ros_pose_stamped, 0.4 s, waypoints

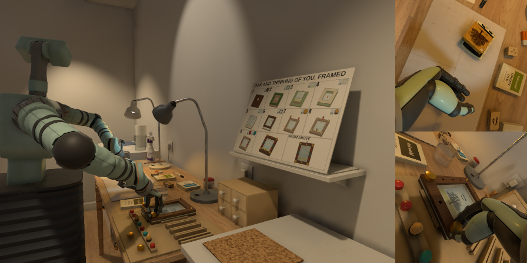R 422 -258 48, -1 0 -100, 90 44 -1, 14, tips 13 25 105, 19 52 106, 3 51 105. L 447 241 113, 90 -15 -42, 33 -41 85, 13, tips 10 -16 105, 17 -43 105, 3 -42 105. Base. Camera 197 -1168 445, 41 91 -9, 91 -41 -1
right_pose: {position: {x: 0.4219, y: -0.2576, z: 0.0478}, orientation: {x: -0.528, y: -0.849, z: 0.003, w: 0.005}}
right_gripper: {position: 0.0143}
right_thumb: {thumb_x: 0.0128, thumb_y: 0.0248, thumb_z: 0.1046}
right_index: {index_x: 0.0187, index_y: 0.0524, index_z: 0.1058}
right_middle: {middle_x: 0.0032, middle_y: 0.0510, middle_z: 0.1053}
left_pose: {position: {x: 0.4467, y: 0.2410, z: 0.1125}, orientation: {x: 0.729, y: 0.420, z: 0.417, w: 0.344}}
left_gripper: {position: 0.0135}
left_thumb: {thumb_x: 0.0100, thumb_y: -0.0163, thumb_z: 0.1050}
left_index: {index_x: 0.0172, index_y: -0.0431, index_z: 0.1055}
left_middle: {middle_x: 0.0027, middle_y: -0.0416, middle_z: 0.1048}
base: {forward: 0.0000, left: 0.0000, turn_left: 0.000}

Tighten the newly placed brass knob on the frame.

right_pose: {position: {x: 0.4235, y: -0.2579, z: 0.0479}, orientation: {x: -0.798, y: -0.603, z: 0.002, w: 0.001}}
right_gripper: {position: 0.0006}
right_thumb: {thumb_x: 0.0162, thumb_y: 0.0428, thumb_z: 0.0986}
right_index: {index_x: 0.0173, index_y: 0.0388, index_z: 0.1011}
right_middle: {middle_x: 0.0035, middle_y: 0.0467, middle_z: 0.1034}
left_pose: {position: {x: 0.4467, y: 0.2413, z: 0.1125}, orientation: {x: 0.729, y: 0.420, z: 0.417, w: 0.344}}
left_gripper: {position: 0.0132}
left_thumb: {thumb_x: 0.0100, thumb_y: -0.0161, thumb_z: 0.1050}
left_index: {index_x: 0.0172, index_y: -0.0424, index_z: 0.1052}
left_middle: {middle_x: 0.0031, middle_y: -0.0410, middle_z: 0.1046}
base: {forward: -0.0001, left: 0.0001, turn_left: 0.000}
